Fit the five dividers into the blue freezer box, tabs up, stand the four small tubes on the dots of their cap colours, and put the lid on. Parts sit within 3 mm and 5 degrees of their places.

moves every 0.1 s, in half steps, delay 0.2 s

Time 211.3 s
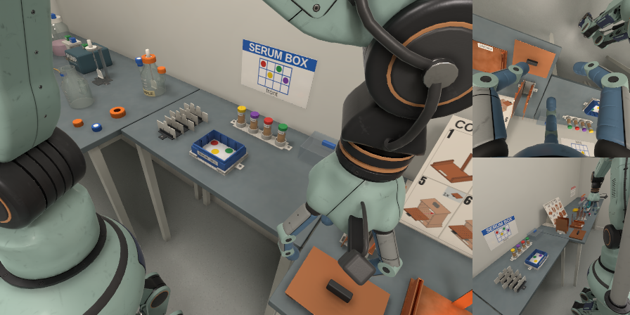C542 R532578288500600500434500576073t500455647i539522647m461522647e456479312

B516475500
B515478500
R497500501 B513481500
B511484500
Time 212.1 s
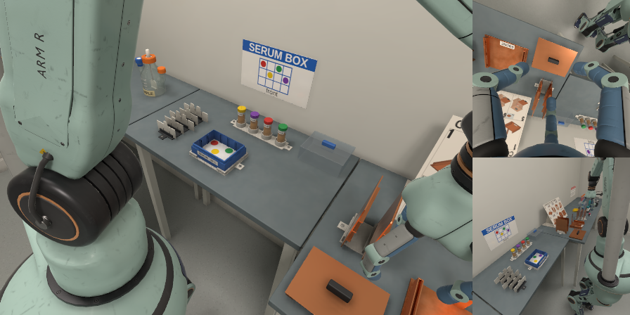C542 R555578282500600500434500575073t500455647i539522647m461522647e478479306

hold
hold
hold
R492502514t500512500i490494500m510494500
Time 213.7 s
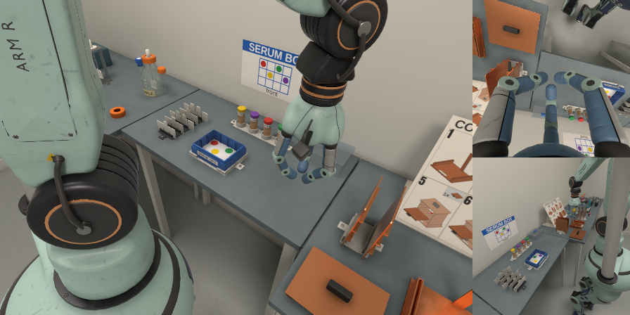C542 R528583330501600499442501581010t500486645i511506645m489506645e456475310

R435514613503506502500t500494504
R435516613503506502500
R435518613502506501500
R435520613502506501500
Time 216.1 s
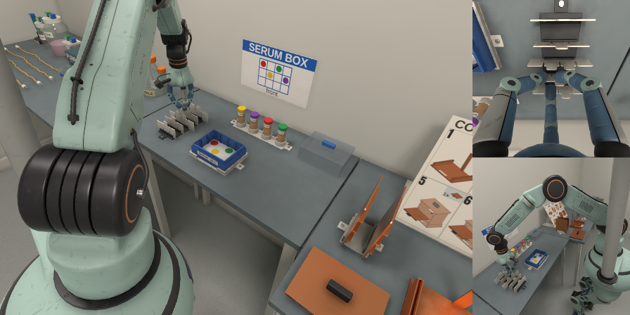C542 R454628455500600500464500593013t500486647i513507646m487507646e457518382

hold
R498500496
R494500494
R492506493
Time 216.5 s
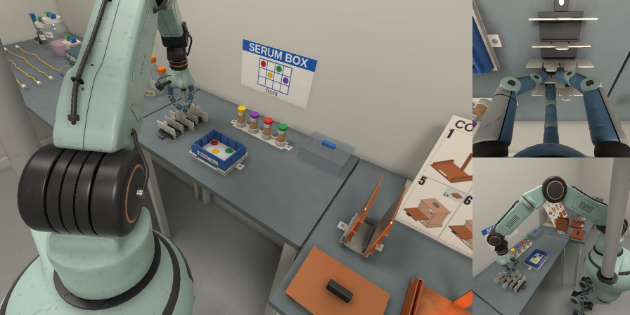C542 R454628455500600500464500593013t500486647i513507646m487507646e457518382

R494514494
R498524496
R498532499
R500530500
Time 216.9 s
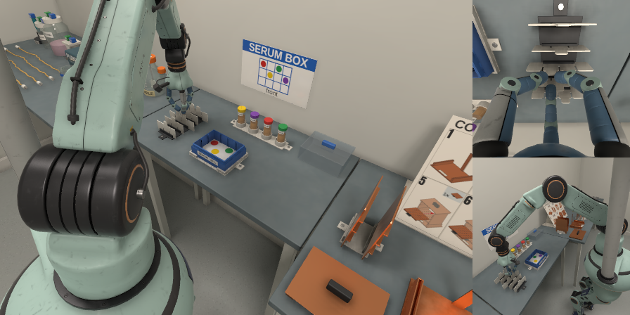C542 R452630454500600500464500593013t500486647i513507646m487507646e457517382

R500522500
R500512500
hold
hold
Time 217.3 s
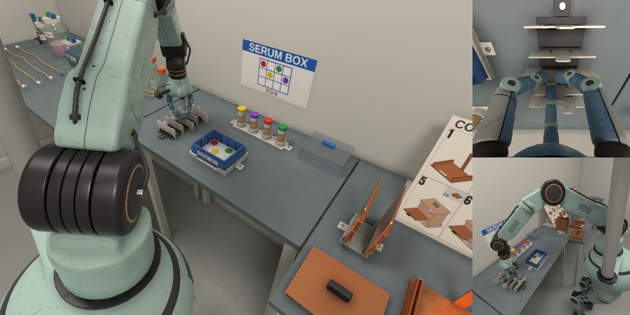C542 R452636454500600500464500593013t500486647i513507646m487507646e457521384

R500500500t500505500i496498501m504499501
R500502500
Rt500505500i496498500m504498500
Rt500505500i494497500m505497500
Rt500501500m501499500
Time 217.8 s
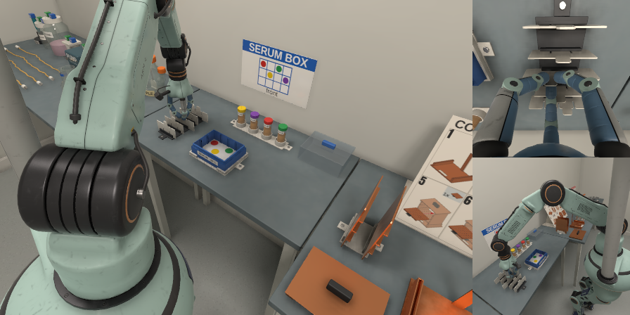C542 R452636454500600500464500593008t500489647i511506647m489506647e457521384

Ri495497499m501499499
Rt500512493i486492490m516490489
R500498500t500524484i473485476m530483475
R500484500t500531476i465481463m538479463
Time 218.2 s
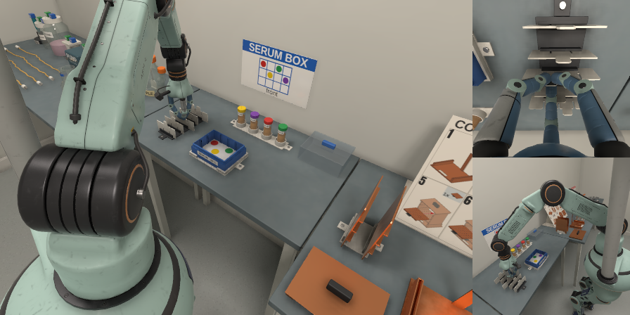C542 R452636454500600500464500593003t500491647i507503648m490505648e457521384

R501464498t500530477m536479464
R504434493t500529478i467481465m535479465
R513416482t500528479
R540434452499500502500
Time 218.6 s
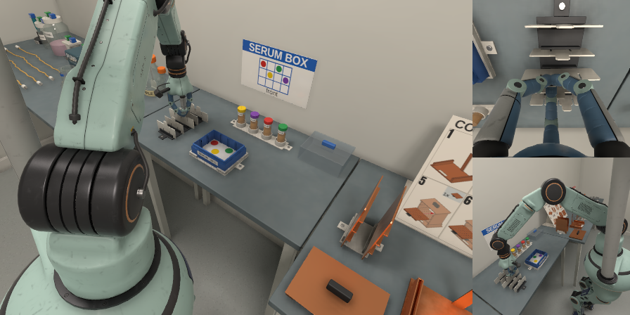C542 R452633454500600500464500593000t500494645i505502645m493504646e457519383

R569468420
R584490403
R583498400498500499500
R583502400
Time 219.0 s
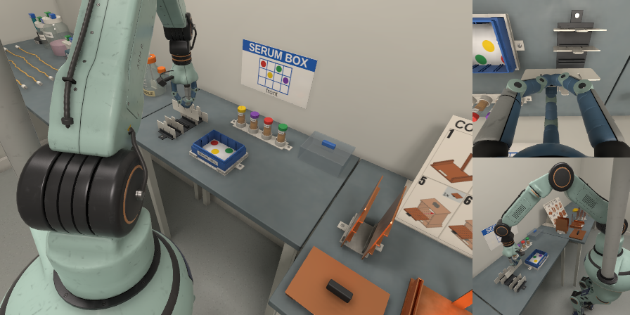C542 R463619441499600501464499593000t500494645i505502645m493504646e464503369

R582502402
R576504408
R567508419
R546516446
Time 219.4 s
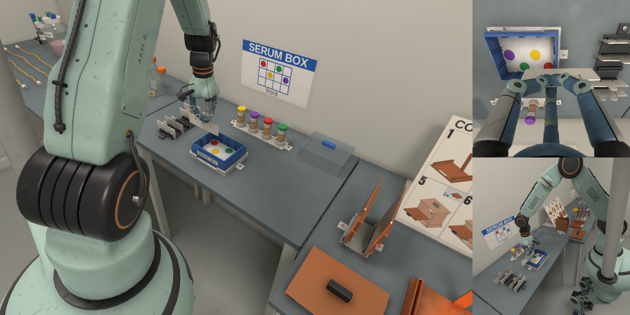C542 R479619421500600501464499593000t500494645i505502645m493504646e470496359

R523522474
R508516491
hold
hold
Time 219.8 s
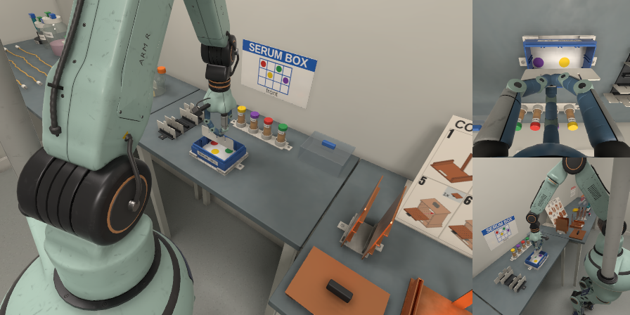C542 R490623409500600500464500593000t500494645i505502645m493504646e475493354

hold
R492498498502500501500
R485496493
R487498495499500497500
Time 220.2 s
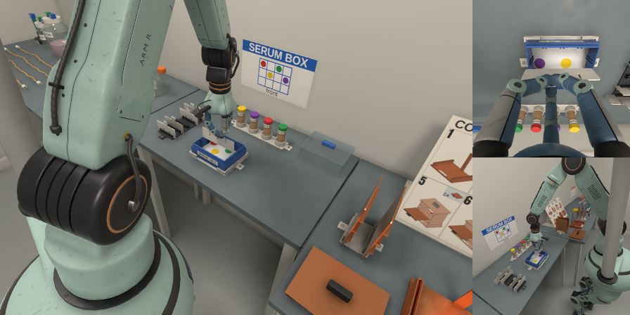C542 R489623408500600500464500593000t500494645i505502645m493504646e475493354

R495502501495500492500
R498508503
R499514502
R500514500
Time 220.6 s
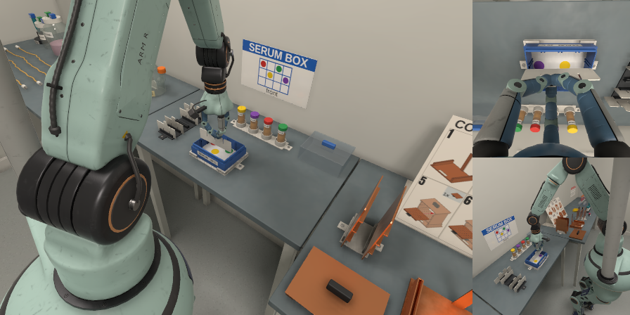C542 R487623408503600499464502593000t500494645i505502645m493504646e473493355

R497510501
R496508502
R499510502
R503516499504500505500
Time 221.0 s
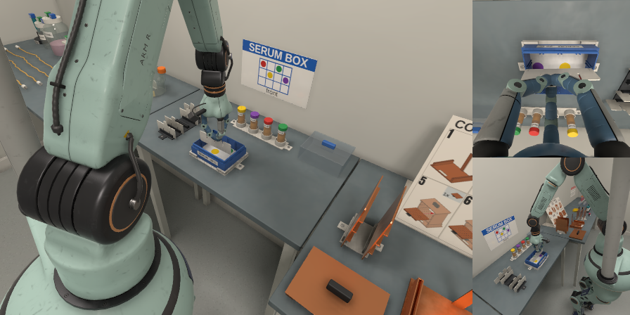C542 R487626408503600498464502593000t500494645i505502645m493504646e474494356

R505522496505500508500
R505528496504500505500
R501532498
R498530499
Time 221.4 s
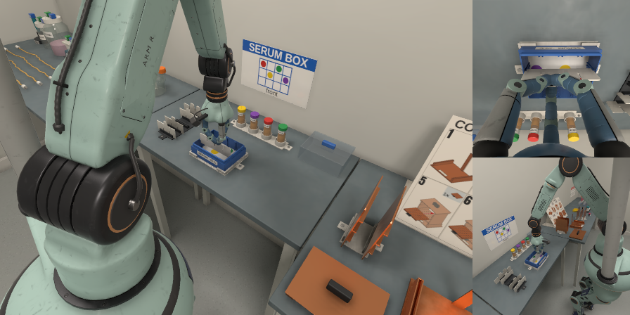C542 R487630408499600501464499593000t500494645i505502645m493504646e475496358

R500524500
R500514500
hold
hold
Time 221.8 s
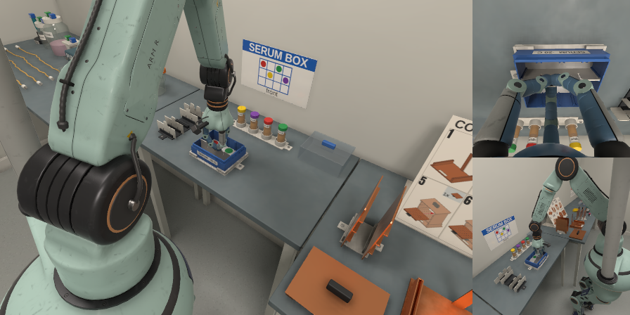C542 R487636408499600501464499593000t500494645i505502645m493504646e477499361

R500500500t500522485i473485476m529484476
Rt500508496i490494494m511494494
R500498500t500499500i501500500m499500500
Rt500497500i502501500m497501500
R500498500t500495499i504502499m496502499
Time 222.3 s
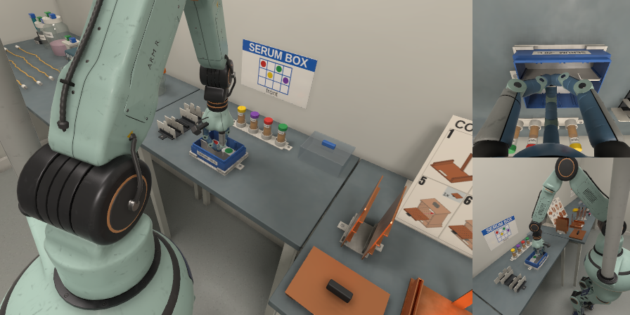C542 R487636408499600501464498593000t500493646i506503646m492505646e477499361

R500494500t500494500i506504500m495503499
R500482500t500494501i506504501m495503500
R498470503i505504501m497502501
R490454524m499501501
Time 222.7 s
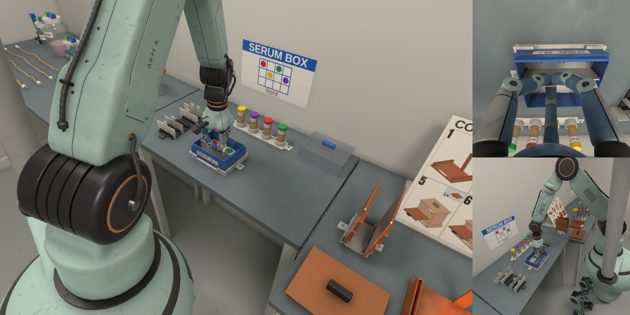C542 R487635408499600501464498593007t500488645i509504645m488506646e477499361

R480446553t500499500
R469466584t500499500
R459492608
R455506618
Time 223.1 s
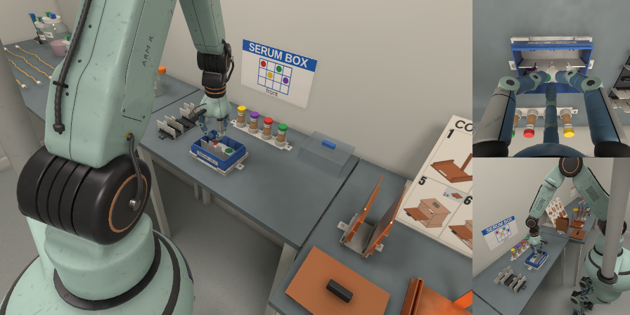C542 R485626413499600501464498593016t500484646i514508646m485508647e474496358

R455506618500500500500
R455506618500500500500
R456506616500500500500
R456508613
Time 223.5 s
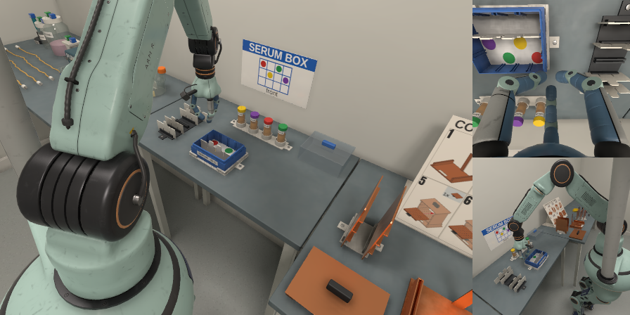C542 R476625438499600500464500593017t500484646i514508646m485508647e469506371

R459510604
R472520574
R485530545
R495532520
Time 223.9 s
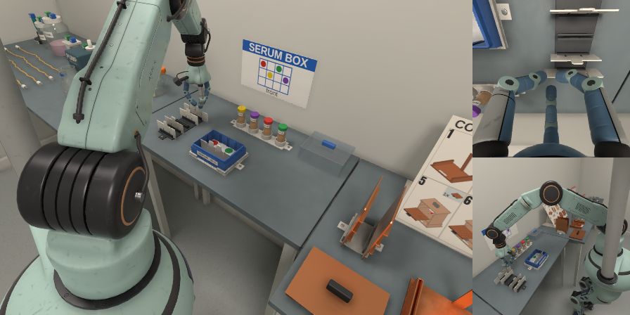C542 R466627463500600499464501593017t500484646i514508646m485508647e463525385

R499528506501500498500
R500524500
R500520500
R500512500
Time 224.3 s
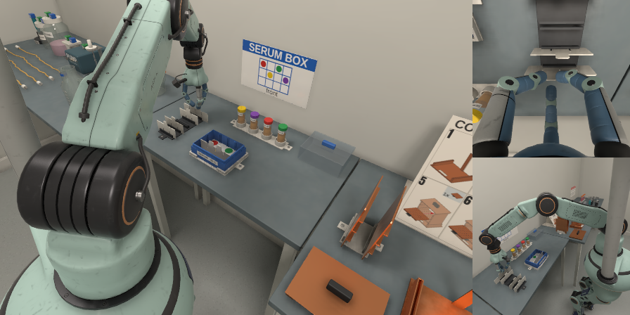C542 R464634469500600499464501593017t500484646i514508646m485508647e461534390

hold
hold
hold
R502502501t500505500i496498500m505497500
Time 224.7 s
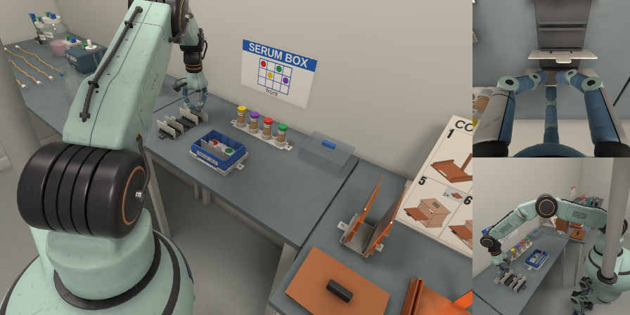C542 R464636469500600500464500593017t500484646i514508646m485508647e461535390

hold
Rt500505500i496498500m505497500
Rt500505500i496497500m505497500
Rt500505500i496497500m505497500
Rt500505500i496497500m501499499
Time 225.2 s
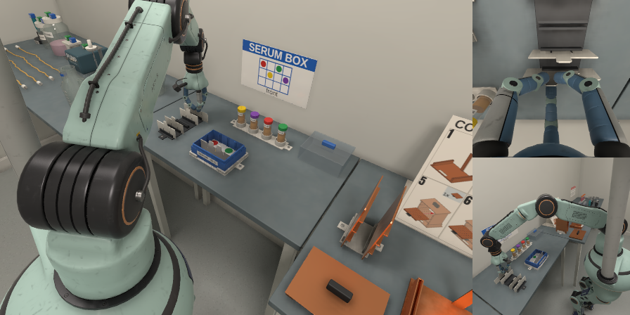C542 R464637469500600500464500593008t500488646i511506647m489506647e461535390

Rt500499500i495497500
Rt500506497i493497496m510494495
Rt500517489i479488484m525486483
R500498500t500528480i468483469m536480468
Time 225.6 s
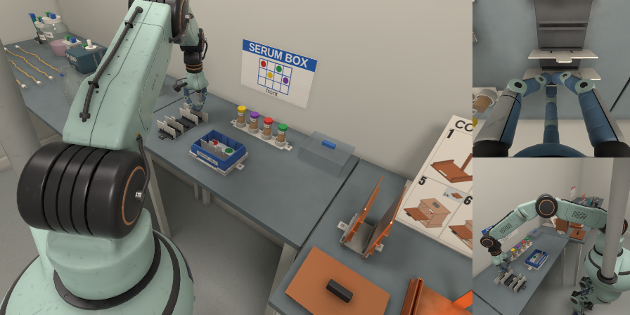C542 R464636469500600500464500593003t500491647i508504647m490506647e461535390

R500484500t500530477i466481465m538478463
R499464497t500529478
R503432490
R512410477m536479464
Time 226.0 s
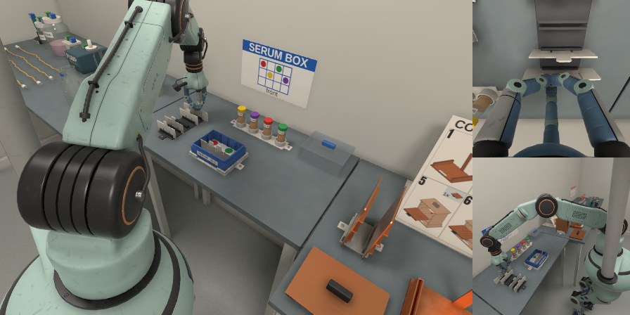C542 R464634469500600500464500593000t500494645i505502645m493504646e461533389

R534432439499500502500
R554468402
R562488385
R561494383
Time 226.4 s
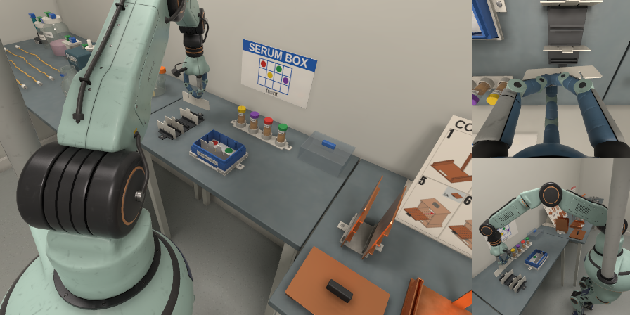C542 R468620462500600500464500593000t500494645i506502645m494505646e464520383

R564498382
R563498384497500501500
R559500391
R551504403
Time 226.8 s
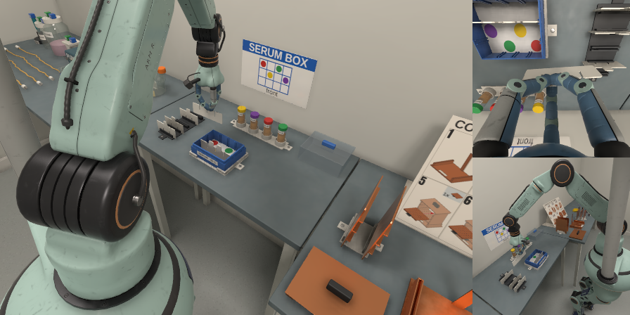C542 R481618436500600500464499593000t500494645i506502645m494505646e471503367

R535514434
R520520467
R509516489
hold
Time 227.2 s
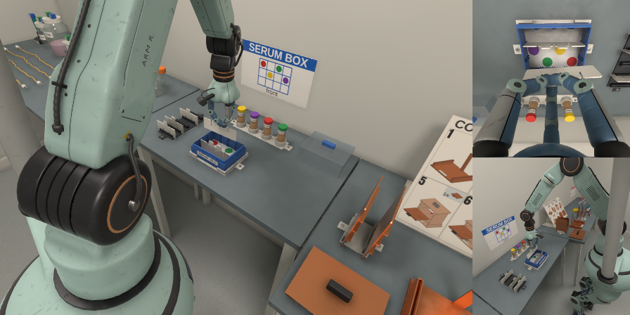C542 R492619416499600500464500593000t500494645i506502645m494505646e475495356

hold
hold
R496506502499506495500
R496512502500510488500
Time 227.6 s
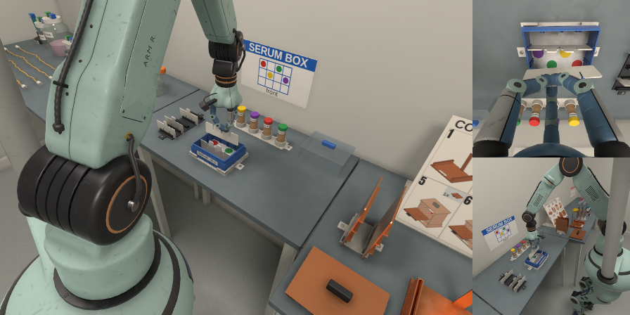C542 R493621414499600499464500593000t500494645i506502645m494505646e476495357

R497516501501508491500
R500516500
R499514502
R499510502
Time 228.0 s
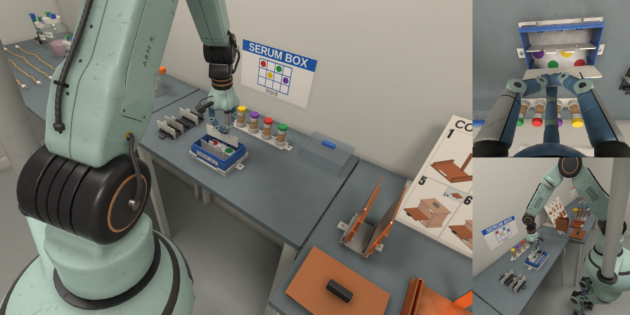C542 R493624415505600499469502595000t500494645i506502645m494505646e475496358

R497508501502500501500
R498510499
R501516498504500505500
R504524498505500508500
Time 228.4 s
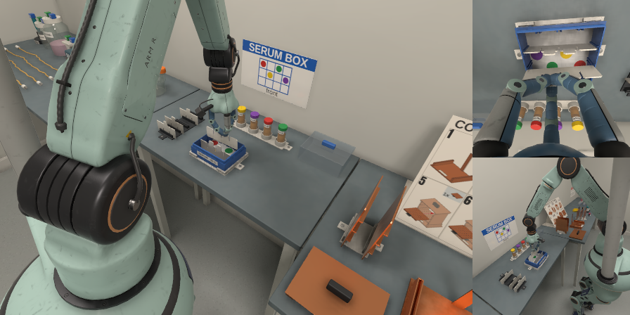C542 R492627415504600500469502595000t500494645i506502645m494505646e476498360

R504528498504500505500
R503532499
R500530500
R500524500
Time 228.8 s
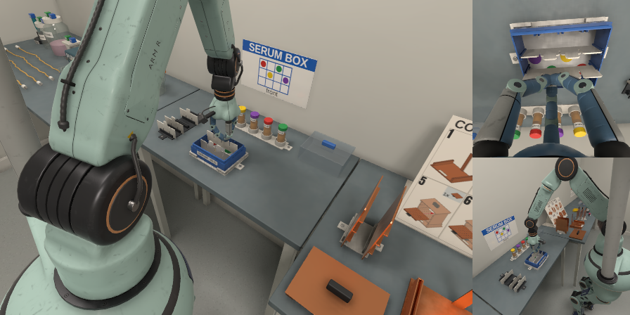C542 R493632414501600502469498595000t500494645i506502645m494505646e478499361

R501514498
hold
hold
hold
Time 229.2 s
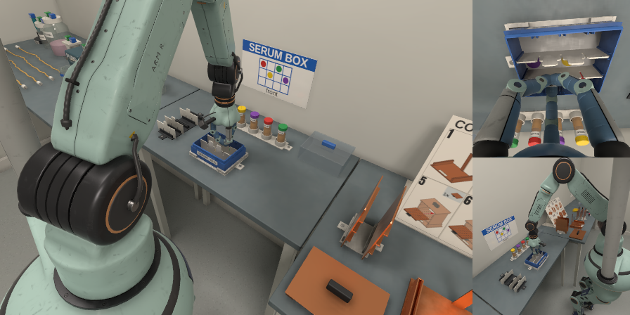C542 R493636414501600503469498595000t500494645i506502645m494505646e479502364

Rt500516491i481490486m521487485
R500500500t500501500i499500500m501500500
Rt500498500i502501500m498501500
R500500500t500496500i503502500m497502500
R500498500t500494500i506504500m494503499
R500494500t500494500i506504500m494503499
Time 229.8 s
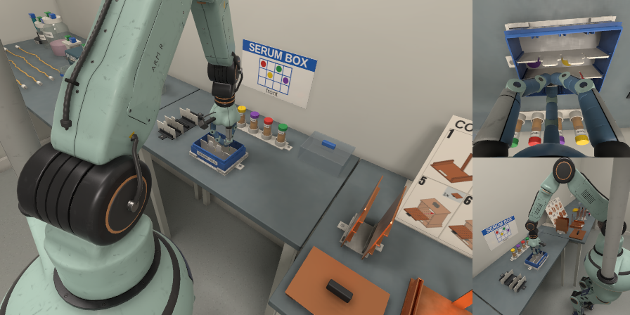C542 R493636414501600503469498595002t500491646i508503646m491506647e479502363

R500482500t500495501i505504501m495502500
R495468501m498500500
R475452511t500498500
R451444524499498502500t500499500
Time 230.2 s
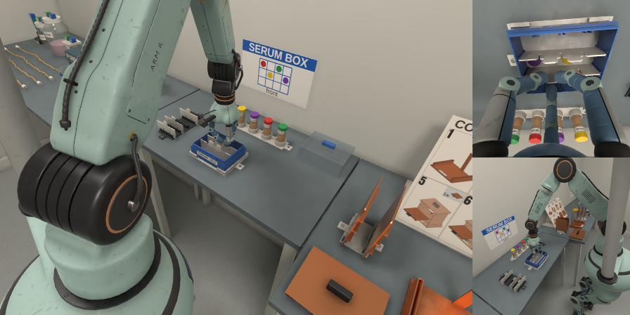C542 R493633414501600503469498595015t500485646i513507646m486509646e478501362

R421464539
R396490552497496501500
R387502556
R387502556499496502500
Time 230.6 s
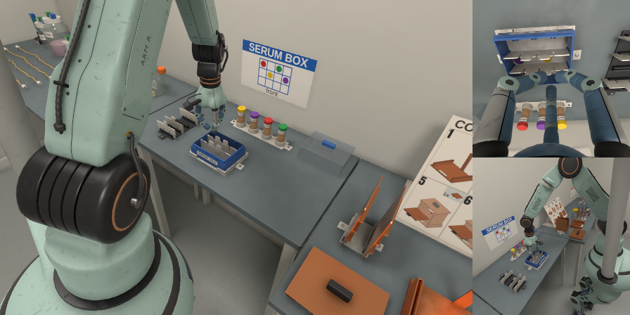C542 R479624421500600502468498595016t500484647i514507646m486508646e472497360

R387502553499496502500
R388502554499496502500
R396506552
R408510545500498500500
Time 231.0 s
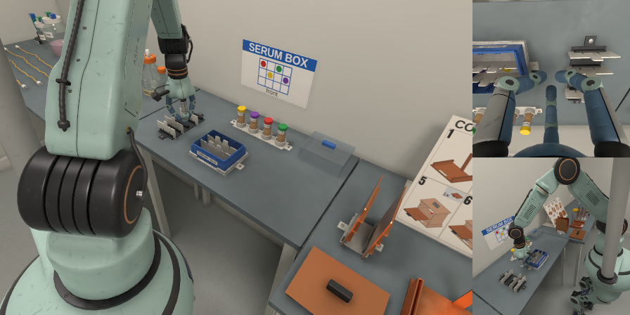C542 R454624433500600500465500594016t500484647i514507646m486508646e460501368

R439516529
R471520513501498503500
R490514505
R499506502
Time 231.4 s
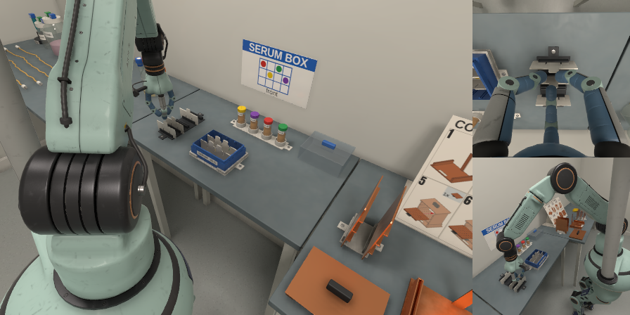C542 R438627441501600499464501593016t500484647i514507646m486508646e451508375

hold
hold
hold
hold
hold
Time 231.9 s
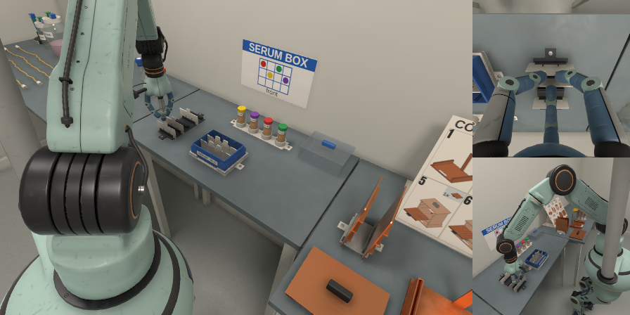C542 R437629442500600500463500593016t500484647i514507646m486508646e450510376

R502500501
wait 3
R501504498
R501510498
R500520500
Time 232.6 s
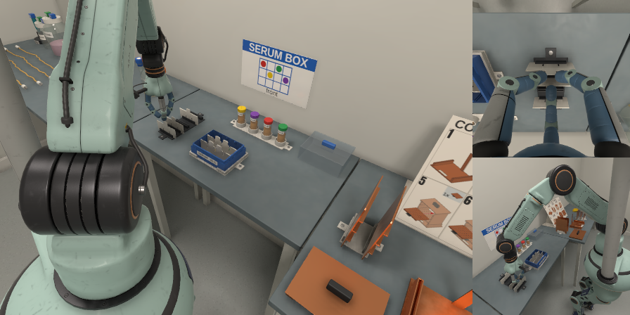C542 R437629442500600500464500593016t500484647i514507646m486508646e450510376

R500526500
R502526501
R500522500
R500512500
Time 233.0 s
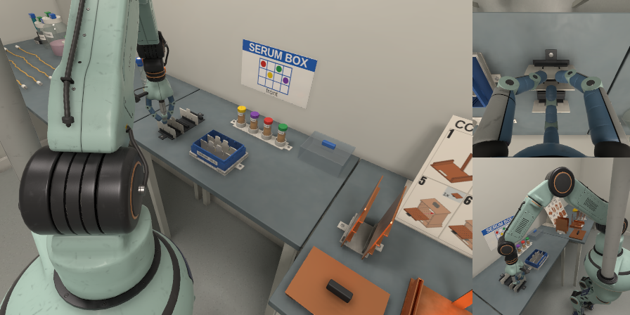C542 R437632442500600500463500593016t500484647i514507646m486508646e450511378

hold
hold
hold
R500502500t500505500i496498500m504498500
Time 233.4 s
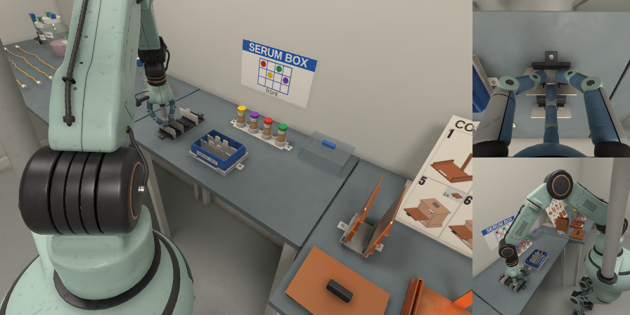C542 R438635442500600500463500593016t500484647i514507646m486508646e450513379

hold
Rt500505500i495498500m504498500
Rt500505500i495498500m504497500
Rt500505500i495498500m504497500
Rt500505500i495497500m504497500
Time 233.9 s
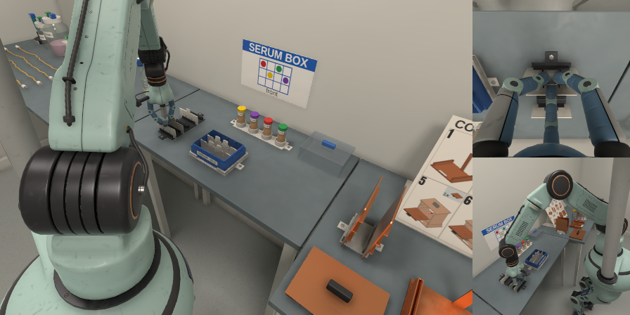C542 R438636442500600500464500593006t500490647i509505647m490506647e450513379

Rt500501499i497498499m501499499
Rt500512493i485491489m516491489
Rt500523484i472484475m529483475
R500498500t500530477i465480463m536479464
R500486500i466481465m535480466
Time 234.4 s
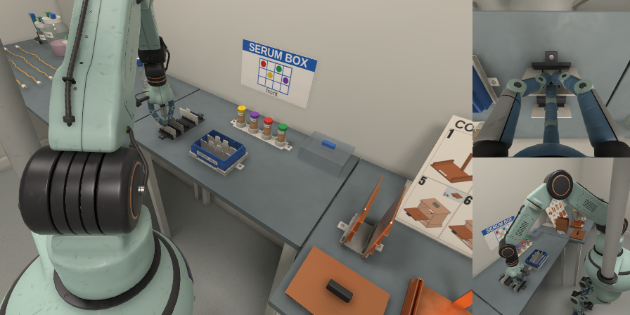C542 R438636442500600500463500593001t500492646i506503647m491505647e450513379

R500468500500502500500i467481466
R504440498500506500500
R514422492500516500500t500527479
R540438480500542500500
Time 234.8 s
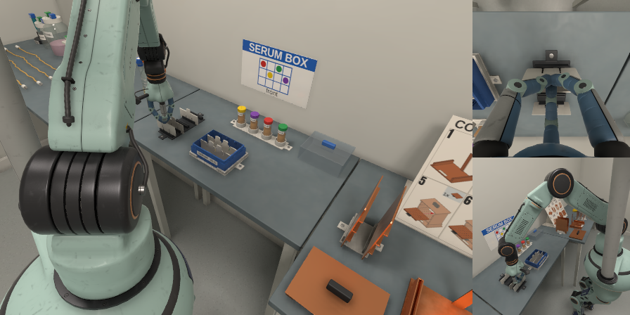C542 R438631442500600500465500594000t500494645i505503645m493505645e451509376

R564470466498566499500
R575488464498576499500
R575492464498580499500
R575492464498580499500
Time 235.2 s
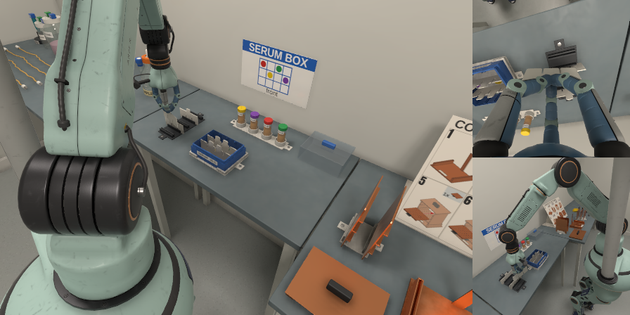C542 R446620437500600500493500600000t500494645i505503645m493505645e455502370

R575492464498578499500
R575494461500578500500
R574494463500578500500
R569494467498572499500
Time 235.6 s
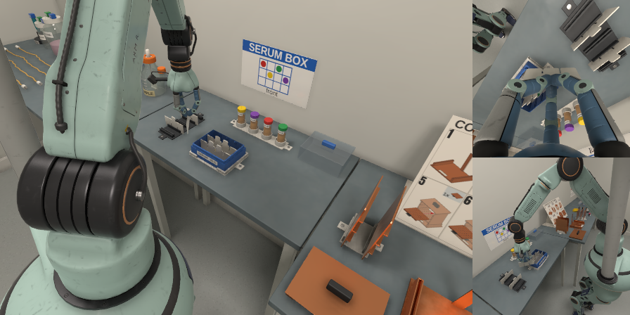C542 R465618428500600499558501582000t500494645i505503645m493505645e465497362

R560500470498564499500
R540510480498544499500
R521520489498522499500
R507516497
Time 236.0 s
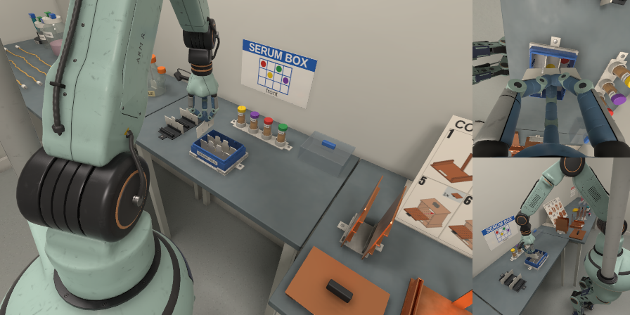C542 R477617422499600499589501546000t500494645i505503645m493505645e469495359

R502506501501502498500
R500500500
hold
hold
